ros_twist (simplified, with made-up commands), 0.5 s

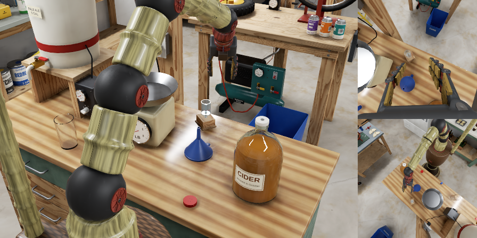R 825 103 312, 41 21 -89, 46 -89 1, 70. Base. Camera -379 -494 974, 70 46 -55, 54 -84 -2

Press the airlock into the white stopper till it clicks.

twist: {linear: {x: 0.073, y: 0.141, z: -0.179}, angular: {x: 0.00, y: 0.00, z: 0.16}}
gripper: {position: 0.070}
cmd_vel: {linear: {x: 0.000, y: 0.000}, angular: {z: 0.000}}
